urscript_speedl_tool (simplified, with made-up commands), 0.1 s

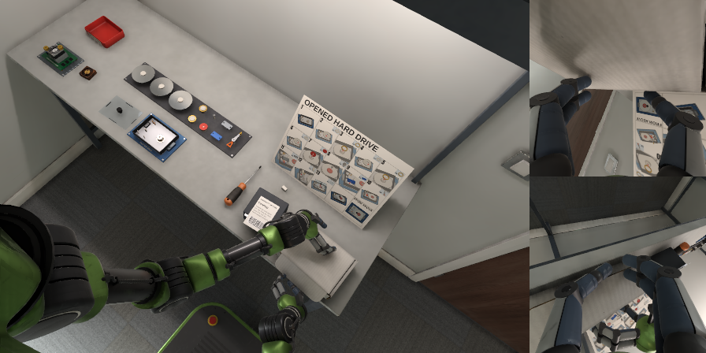R 122 1153 157, -7 67 74, -85 -42 30, 14, tips 0 -16 146, 12 15 146, -12 15 147. L 253 1101 293, 68 72 -15, -9 28 96, 74, tips 0 46 146, 12 -44 147, -12 -45 146. Base. Camera 2034, 4 91 42, 100 -5 0

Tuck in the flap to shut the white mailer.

right: speedl(in_tool([0.000, 0.000, 0.000, 0.00, 0.00, 0.00]), a=5)
right: rq_move(226)
right: set_thumb([0.000, 0.000, 0.000])
right: set_index([0.000, 0.000, 0.000])
right: set_middle([0.000, 0.000, 0.000])
left: speedl(in_tool([-0.015, -0.011, -0.007, 0.17, 0.17, -0.15]), a=5)
left: rq_move(136)
left: set_thumb([0.000, 0.000, 0.000])
left: set_index([0.000, 0.000, 0.000])
left: set_middle([0.000, 0.000, 0.000])
set_base([0.000, 0.000, 0.00])
